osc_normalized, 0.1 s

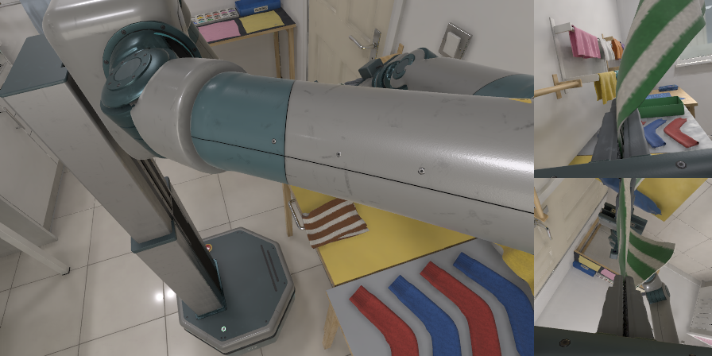R 457 -51 1217, 1 82 -57, -93 -20 -30, 2. L 527 -18 1022, 17 -98 14, -99 -17 -1, 3. Base. Camera 132 -585 1641, 12 63 -77, 95 -30 -9

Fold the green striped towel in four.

[-0.019, -0.013, -0.036, 0.002, -0.065, 0.042, 0.99, 0.026, 0.000, -0.003, 0.017, -0.002, -0.017, 0.90, 0.000, 0.000, 0.000]
